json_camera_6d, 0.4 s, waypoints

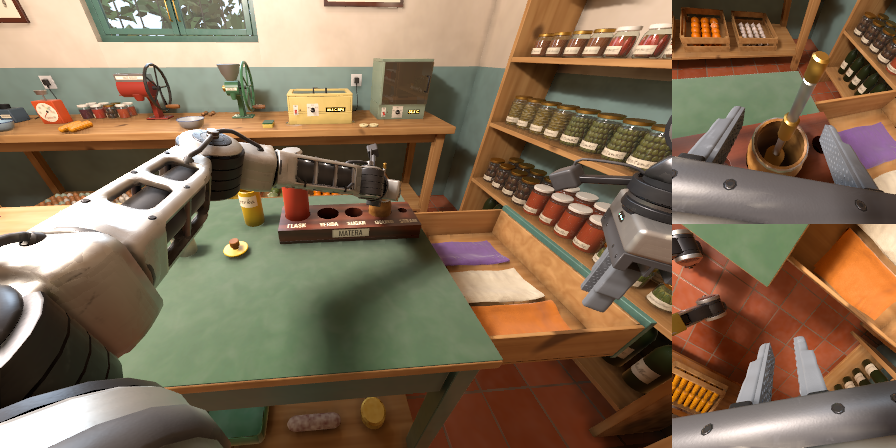R 335 88 320, 2 83 55, 59 -45 66, 22. L 130 -93 708, 31 -4 95, 93 20 -30, 78. Base. Head 35 34. Camera 1235, 0 -82 -57
{"right": {"position": [0.335, 0.088, 0.320], "rotation": [-0.804, -0.318, 0.502, 0.594, -0.453, 0.665], "gripper": 0.022}, "left": {"position": [0.130, -0.093, 0.708], "rotation": [0.175, -0.980, -0.096, 0.934, 0.196, -0.298], "gripper": 0.078}, "base": [0.000, 0.000, 0.000], "head": [0.619, 0.601]}

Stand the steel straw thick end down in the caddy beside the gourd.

{"right": {"position": [0.335, 0.088, 0.320], "rotation": [-0.804, -0.318, 0.502, 0.594, -0.453, 0.665], "gripper": 0.022}, "left": {"position": [0.131, -0.103, 0.700], "rotation": [0.182, -0.979, -0.095, 0.934, 0.202, -0.294], "gripper": 0.078}, "base": [0.000, 0.000, 0.000], "head": [0.619, 0.601]}
